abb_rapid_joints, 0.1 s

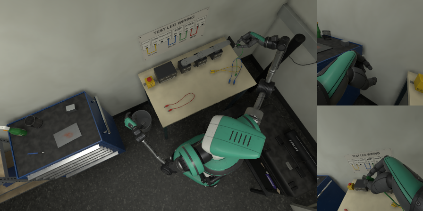R joints 99 57 -17 77 90 -98 50, 462 -352 605, 22 79 -57, 97 -18 13, 0, tips 18 36 123, 16 58 126, 7 45 63, -10 43 56, -22 42 51. L joints 7 22 28 122 32 -61 42, 530 399 199, 67 -38 -64, -67 -67 -31, 12, tips 15 -28 125, 15 -66 125, 6 -44 74, -10 -40 66, -22 -39 59. Torso joints 275. Base. Camera 35 339 1620, 31 -10 -95, -47 -88 -6
T_ROB_R: MoveAbsJ [99.0,57.0,-17.4,77.1,90.1,-98.1,49.9], vmax, fine, tool0;
T_ROB_R: g_MoveTo 0.3;
T_ROB_R: Set_thumb [18.4,36.1,123.3];
T_ROB_R: Set_index [15.7,57.6,125.6];
T_ROB_R: Set_middle [6.8,45.1,62.5];
T_ROB_R: Set_ring [-10.0,43.1,55.8];
T_ROB_R: Set_little [-21.9,41.9,50.9];
T_ROB_L: MoveAbsJ [7.3,21.9,27.8,122.3,32.5,-61.0,42.3], vmax, fine, tool0;
T_ROB_L: g_MoveTo 12.4;
T_ROB_L: Set_thumb [15.4,-27.5,124.7];
T_ROB_L: Set_index [15.0,-66.2,125.4];
T_ROB_L: Set_middle [6.1,-43.6,74.3];
T_ROB_L: Set_ring [-9.7,-39.7,66.0];
T_ROB_L: Set_little [-21.6,-38.8,59.4];
Set_torso [275.4];
Set_base [0.0,0.0,0.0];

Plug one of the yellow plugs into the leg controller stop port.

T_ROB_R: MoveAbsJ [98.0,54.0,-17.8,83.0,92.0,-97.5,54.9], vmax, fine, tool0;
T_ROB_R: g_MoveTo 0.0;
T_ROB_R: Set_thumb [20.2,58.1,113.9];
T_ROB_R: Set_index [20.8,34.2,115.2];
T_ROB_R: Set_middle [6.8,44.9,63.3];
T_ROB_R: Set_ring [-9.9,42.6,55.9];
T_ROB_R: Set_little [-21.5,41.8,51.0];
T_ROB_L: g_MoveTo 12.5;
T_ROB_L: Set_thumb [15.3,-27.6,124.7];
T_ROB_L: Set_index [15.6,-66.4,125.8];
T_ROB_L: Set_middle [5.9,-43.6,74.9];
T_ROB_L: Set_ring [-9.8,-39.7,65.9];
T_ROB_L: Set_little [-20.7,-38.4,59.9];
Set_base [0.1,0.0,0.0];
